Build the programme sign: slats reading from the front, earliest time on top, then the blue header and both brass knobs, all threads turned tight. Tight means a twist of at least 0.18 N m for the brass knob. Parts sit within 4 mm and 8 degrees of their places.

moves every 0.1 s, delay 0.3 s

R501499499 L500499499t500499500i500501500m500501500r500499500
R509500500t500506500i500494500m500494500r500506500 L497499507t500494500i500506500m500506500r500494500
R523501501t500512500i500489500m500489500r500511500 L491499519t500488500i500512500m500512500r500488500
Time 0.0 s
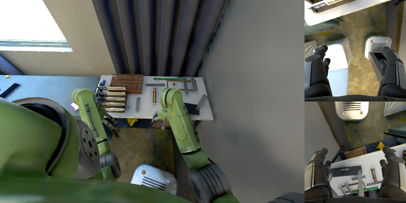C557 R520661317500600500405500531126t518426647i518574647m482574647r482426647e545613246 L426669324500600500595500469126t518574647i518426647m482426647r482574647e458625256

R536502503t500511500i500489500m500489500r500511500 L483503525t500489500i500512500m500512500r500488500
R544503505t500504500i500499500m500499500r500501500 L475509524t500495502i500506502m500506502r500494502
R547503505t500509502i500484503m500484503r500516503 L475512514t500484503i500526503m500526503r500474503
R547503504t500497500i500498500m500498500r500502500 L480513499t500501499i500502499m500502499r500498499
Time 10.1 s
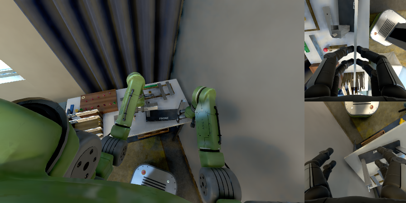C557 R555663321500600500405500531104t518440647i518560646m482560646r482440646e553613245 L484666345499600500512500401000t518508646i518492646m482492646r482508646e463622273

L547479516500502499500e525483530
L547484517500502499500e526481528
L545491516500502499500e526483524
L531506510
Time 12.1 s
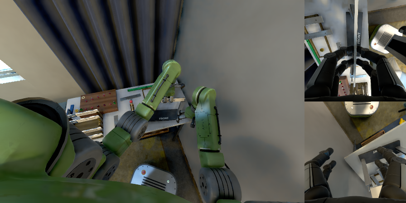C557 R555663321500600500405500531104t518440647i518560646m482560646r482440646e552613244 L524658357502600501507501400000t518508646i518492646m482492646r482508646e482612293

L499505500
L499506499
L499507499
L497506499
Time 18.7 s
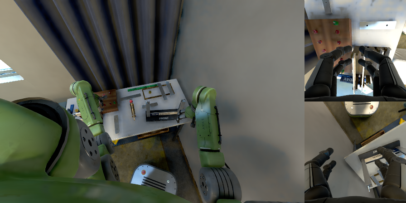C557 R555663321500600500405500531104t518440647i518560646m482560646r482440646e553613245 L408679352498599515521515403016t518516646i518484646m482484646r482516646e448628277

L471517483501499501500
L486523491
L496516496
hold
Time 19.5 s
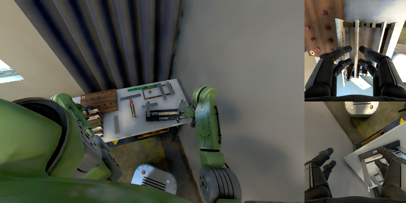C557 R555663321500600500405500531104t518440647i518560646m482560646r482440646e553613245 L387686340496598517523517404016t518516646i518484646m482484646r482516646e442630274

L501499499
hold
hold
hold
L491502496
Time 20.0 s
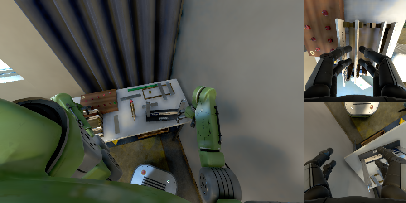C557 R555663321500600500405500531104t518440647i518560646m482560646r482440646e553613245 L387686341496598517523517404016t518516646i518484646m482484646r482516646e442630274

L482505494
L482509494
L486512496
L491513497
L495512497t500498500i500502500m500502500r500498500
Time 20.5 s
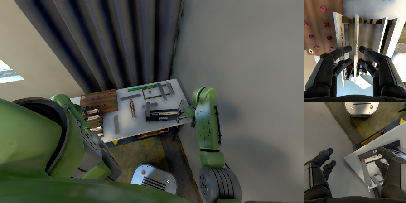C557 R555663321500600500405500531104t518440647i518560646m482560646r482440646e553613245 L383687340496598517523517404016t518516646i518484646m482484646r482516646e440630275

L499507498498500500500t500495500i500505500m500504500r500495500
L501501499496500499500m500504500
L500498500496500499500t500495500i500505500m500505500r500495500
L500498500496500500500t500495500i500505500m500505500r500495500
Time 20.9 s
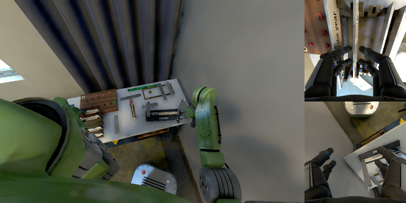C557 R555663321500600500405500531104t518440647i518560646m482560646r482440646e553613245 L378693338496598517523517404015t518516646i518484646m482485646r482515646e438631275

Lt500495500i500505500m500505500r500495500
Lt500501500i500501500m500502500r500498500
Lt500495497i500509496m500508496r500492496
Lt500489494i500517491m500517491r500484491
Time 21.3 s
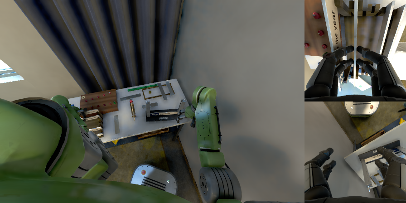C557 R555663321500600500405500531104t518440647i518560646m482560646r482440646e553613245 L378694339497599511523511403004t518510647i518490647m482490647r482510647e436629278

Lt500484492i500523487m500522488r500477487
L500499499i500522488r500478488
L500496499500500499500r500479489
L501481499498500499500
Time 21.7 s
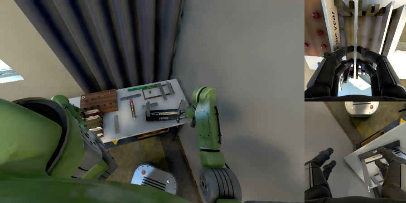C557 R555663321500600500405500531104t518440647i518560646m482560646r482440646e553613245 L378694338497599510523511403001t518508646i518491646m482491646r482508646e436629278

L501463499497500499500e496492506
L501451499496500499500e493488509
L501445500495500499500
L507444501495500499500
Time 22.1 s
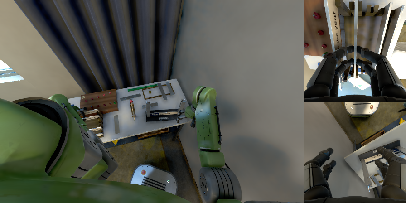C557 R555663321500600500405500531104t518440647i518560646m482560646r482440646e553613245 L378691338498600509523509403000t518508646i518492646m482492646r482508646e435628279

L516450502495500498500
L532464504497501499500
L548480506499502499500
L556489507499502499500
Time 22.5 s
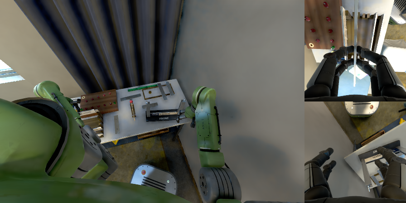C557 R555663321500600500405500531104t518440647i518560646m482560646r482440646e553613245 L379669339499600503523503403000t518508646i518492646m482492646r482508646e433622282

L557492508499502499500
L557493508500502499500
L556493508500502499500
L556493509500502499500
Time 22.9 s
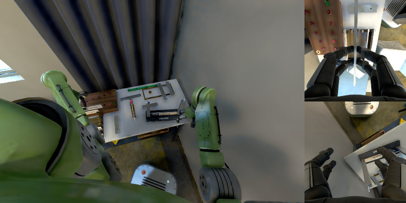C557 R555663321500600500405500531104t518440647i518560646m482560646r482440646e553613245 L397659341499600500522500402000t518508646i518492646m482492646r482508646e441617281

L556493510500502499500
L555493511500502499500
L555493513500502499500
L556493512500502499500
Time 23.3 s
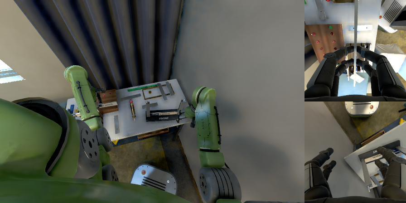C557 R555663321500600500405500531104t518440647i518560646m482560646r482440646e553613245 L421656346499600500519500402000t518508646i518492646m482492646r482508646e449615277

L557493509500502499500
L557493505500502499500e512495504
L557493502e513498504
L557492500500502499500
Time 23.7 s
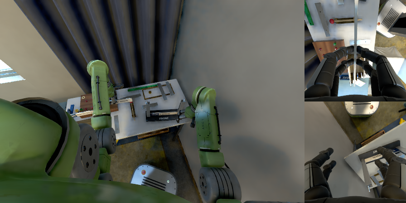C557 R555663321500600500405500531104t518440647i518560646m482560646r482440646e553613245 L444653351499600500516500401000t518508646i518492646m482492646r482508646e455611278

L556492498
L556493499500502499500
L556493501501502499500
L556492502501502499500
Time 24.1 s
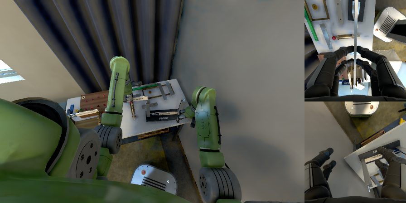C557 R555663321500600500405500531104t518440647i518560646m482560646r482440646e553613245 L469650353499600500513500401000t518508646i518492646m482492646r482508646e461609279

L555492502500502499500e521492515
L556492502500502499500e523492517
L555495502500502499500
L551506502500502499500
